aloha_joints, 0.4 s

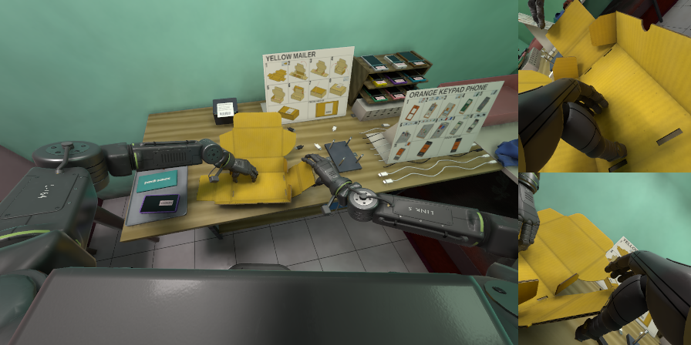R joints 44 70 -88 127 -40 -36 104, 452 -170 102, 52 26 -81, 73 36 58, 81, tips 15 -7 104, 18 89 104, 3 89 105, -10 90 103, -23 86 87. L joints 70 38 -103 92 97 -33 -41, 466 63 15, 0 -1 -100, -11 99 -1, 55, tips 13 -5 105, 18 -73 105, 3 -73 105, -10 -74 102, -23 -75 92. Torso joints 751. Base. Head 1 57. Camera 121 0 608, 54 1 -84, 1 -100 0
[1.229, 0.661, -1.805, 1.614, 1.701, -0.584, -0.708, 0.68, 0.013, -0.005, 0.105, 0.018, -0.073, 0.105, 0.003, -0.073, 0.105, -0.010, -0.074, 0.102, -0.023, -0.075, 0.092, 0.765, 1.224, -1.539, 2.217, -0.695, -0.634, 1.808, 1.00, 0.015, -0.007, 0.104, 0.018, 0.089, 0.104, 0.003, 0.089, 0.105, -0.010, 0.090, 0.103, -0.023, 0.086, 0.087, 0.751, 0.000, 0.000, 0.000, 0.015, 0.997]

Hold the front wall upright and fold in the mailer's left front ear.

[1.219, 0.653, -1.807, 1.596, 1.707, -0.586, -0.719, 0.67, 0.014, -0.007, 0.105, 0.018, -0.073, 0.105, 0.003, -0.075, 0.106, -0.010, -0.073, 0.102, -0.023, -0.075, 0.092, 1.121, 1.205, -1.704, 2.407, 0.263, -0.776, 1.104, 1.00, 0.013, -0.010, 0.103, 0.018, 0.089, 0.104, 0.003, 0.089, 0.105, -0.010, 0.090, 0.103, -0.023, 0.087, 0.086, 0.751, 0.000, 0.000, 0.000, 0.013, 0.997]
